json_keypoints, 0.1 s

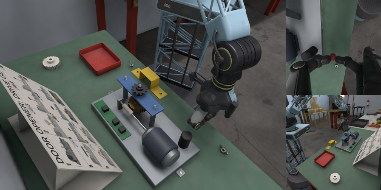R 688 310 88, 0 0 -100, -91 42 0, 11, tips 0 -19 159, 30 103 174, 0 15 161, -30 94 176. Camera 1167 286 676, -61 -26 -75, -46 89 7
{"arm": {"points": [688.3, 309.8, 208.0, 701.9, 303.2, 88.0, 674.0, 316.0, 88.1], "thumb": [0.0, -19.4, 158.7], "index": [30.3, 102.7, 173.6], "middle": [0.0, 14.6, 160.9], "ring": [-30.3, 94.5, 176.2]}}

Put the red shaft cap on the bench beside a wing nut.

{"arm": {"points": [682.2, 350.3, 170.9, 691.8, 346.5, 50.9, 673.4, 354.9, 50.9], "thumb": [0.0, -2.5, 148.7], "index": [30.3, 107.9, 170.0], "middle": [0.0, -14.1, 140.8], "ring": [-30.3, 94.1, 176.3]}}
